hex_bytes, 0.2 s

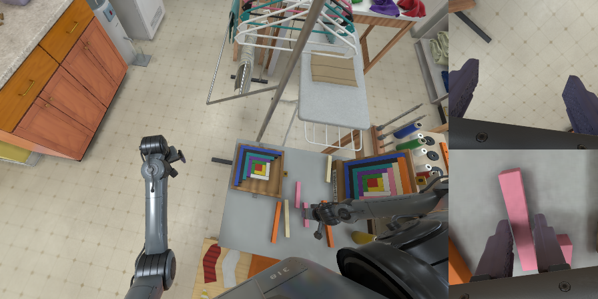R 424 948 9, 0 100 0, -99 0 11, 26. L -229 735 216, 0 100 0, -91 0 -41, 94. Base. Camera 1864, 0 93 36, 100 0 0

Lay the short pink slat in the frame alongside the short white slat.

8067F9802800800800FEA800800800800800800000800800800
